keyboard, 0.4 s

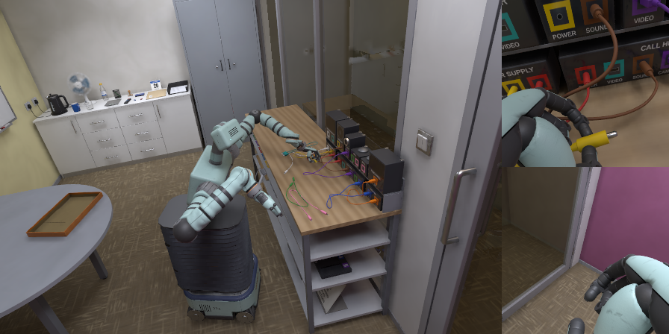R 10 770 982, 49 85 18, 35 0 -94, 13, tips 14 21 90, 14 57 91, 5 37 62. L 263 958 1657, 18 84 -51, -89 -8 -45, 1, tips 13 -29 90, 18 -47 92, 6 -37 53. Base. Camera 1013, -7 49 87, 99 13 0

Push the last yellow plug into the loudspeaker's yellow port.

R> x1 L> d31 r32 w12 i3 q23 j4 x1 thumb 1 -8 -6 index 2 8 -7
